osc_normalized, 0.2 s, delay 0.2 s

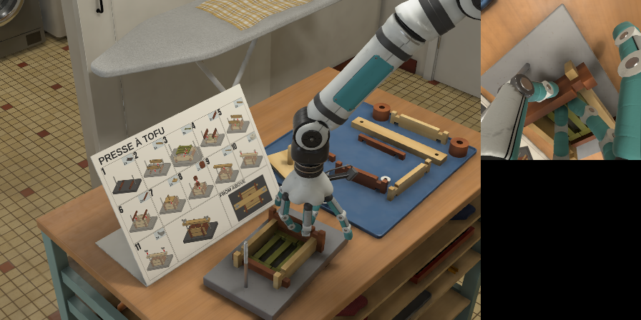R 557 308 80, 0 0 -100, 6 100 0, 19, tips 0 -18 145, 91 -29 144, 10 14 145, -9 14 145, -91 -29 144. Base. Camera 15 1333 1086, 46 -67 -59, -82 -57 -1

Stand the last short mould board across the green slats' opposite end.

[-0.002, -0.020, 0.254, 0.000, 0.000, 0.000, 0.71, 0.000, 0.000, 0.000, 0.042, -0.014, -0.034, 0.004, 0.002, 0.006, 0.000, 0.000, 0.000, -0.040, -0.017, -0.031, 0.000, 0.000, 0.000]
